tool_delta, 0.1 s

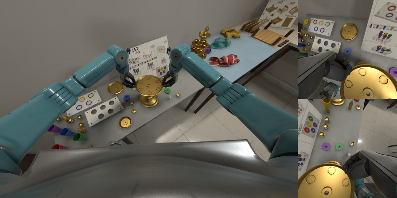R 84 485 412, -68 74 -3, 74 68 2, 0, tips 17 56 118, 24 65 125, 7 64 125. L -82 484 406, 68 73 2, 73 -68 3, 0, tips 17 -55 118, 24 -63 125, 7 -64 124. Base. Head -3 59. Camera 681, 0 85 52, 100 0 0

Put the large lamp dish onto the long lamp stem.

R500492504502500499500t500501500i499492498m499491497 L500508506498500501500t500499499i499508498m500507497 B500500500
